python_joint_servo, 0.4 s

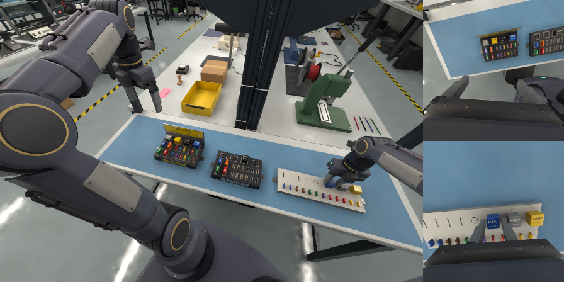R joints 15 45 26 80 -42 67 9, 551 -223 49, 0 0 -100, 27 -96 0, 36. L joints 9 -6 -14 77 -20 100 -28, 299 455 338, 0 0 -100, 0 -100 0, 110. Torso joints 480. Base. Camera 39 41 651, 56 34 -76, 52 -85 0
right.servo_j([0.266, 0.778, 0.456, 1.402, -0.733, 1.166, 0.155])
right.gripper.move(0.036)
left.servo_j([0.150, -0.105, -0.248, 1.350, -0.352, 1.742, -0.486])
left.gripper.move(0.110)
torso.move(0.480)
base.move(0.000, 0.000, 0.000)

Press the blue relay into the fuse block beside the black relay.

right.servo_j([0.266, 0.789, 0.448, 1.411, -0.741, 1.146, 0.163])
right.gripper.move(0.000)
